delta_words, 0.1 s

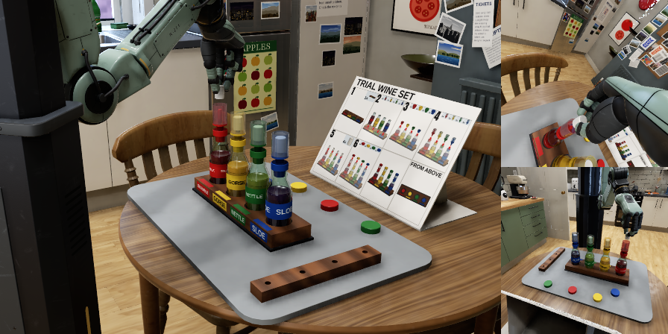R -73 283 1320, 0 100 1, 40 -1 92, 13, tips 20 39 148, 31 72 150, 8 71 150, -13 51 67. Base. Camera 576, 0 35 94, 100 0 0

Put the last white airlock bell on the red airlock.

R down 3 tipaway 0 close 13t500510498i499496499m500494498r500499501 B500500500
